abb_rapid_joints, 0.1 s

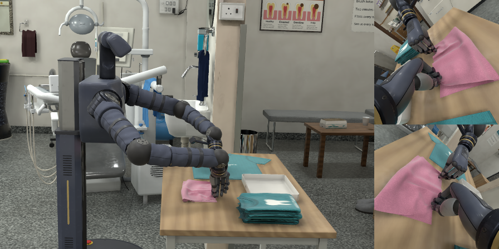R joints 55 56 -65 82 112 -65 -72, 527 -263 20, 1 9 -100, 11 99 9, 0, tips 15 42 125, 22 51 126, 5 44 124, -12 47 121, -28 49 110. L joints 74 12 -94 75 96 -41 -29, 532 -112 20, 1 -9 -100, -12 99 -9, 0, tips 16 -50 122, 23 -57 127, 5 -40 121, -13 -47 122, -27 -49 109. Torso joints 556. Base. Camera 378 -2135 705, 1 98 -21, 100 -1 3
T_ROB_R: MoveAbsJ [55.2,56.0,-64.9,82.2,112.1,-65.2,-71.8], vmax, fine, tool0;
T_ROB_R: g_MoveTo 0.0;
T_ROB_R: Set_thumb [14.6,42.1,124.5];
T_ROB_R: Set_index [21.7,51.2,125.9];
T_ROB_R: Set_middle [5.3,43.7,123.9];
T_ROB_R: Set_ring [-12.4,47.3,121.3];
T_ROB_R: Set_little [-27.6,48.7,109.5];
T_ROB_L: MoveAbsJ [74.2,12.4,-93.5,75.2,95.9,-40.6,-28.6], vmax, fine, tool0;
T_ROB_L: g_MoveTo 0.0;
T_ROB_L: Set_thumb [16.1,-50.3,122.5];
T_ROB_L: Set_index [22.7,-56.9,127.5];
T_ROB_L: Set_middle [5.3,-40.1,120.8];
T_ROB_L: Set_ring [-12.9,-46.6,122.1];
T_ROB_L: Set_little [-27.4,-48.7,109.1];
Set_torso [555.7];
Set_base [0.0,0.0,0.0];

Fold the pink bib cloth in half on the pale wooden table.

T_ROB_R: MoveAbsJ [53.7,55.8,-63.5,80.9,114.9,-65.0,-74.6], vmax, fine, tool0;
T_ROB_R: Set_thumb [20.3,78.2,104.5];
T_ROB_R: Set_index [18.5,27.8,114.5];
T_ROB_R: Set_middle [4.9,37.0,119.9];
T_ROB_R: Set_ring [-12.4,47.2,121.3];
T_ROB_R: Set_little [-28.0,49.5,109.5];
T_ROB_L: MoveAbsJ [72.4,13.5,-92.1,75.7,96.4,-38.3,-30.7], vmax, fine, tool0;
T_ROB_L: Set_thumb [19.9,-79.3,105.1];
T_ROB_L: Set_index [18.5,-29.3,114.8];
T_ROB_L: Set_middle [4.8,-37.2,119.6];
T_ROB_L: Set_ring [-12.9,-46.5,122.1];
T_ROB_L: Set_little [-27.5,-48.6,109.1];
